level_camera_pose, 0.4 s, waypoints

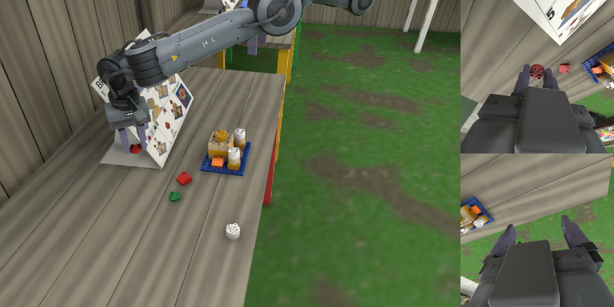R 90 430 1132, 0 100 0, 37 0 93, 94. L -244 528 705, 0 100 0, 92 0 39, 31. Base. Camera 660, 0 62 79, 100 0 0
R523608533500600500537500593094 L439632426500600500592500539031 B500500500

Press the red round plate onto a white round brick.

L475639435500600500598500521000
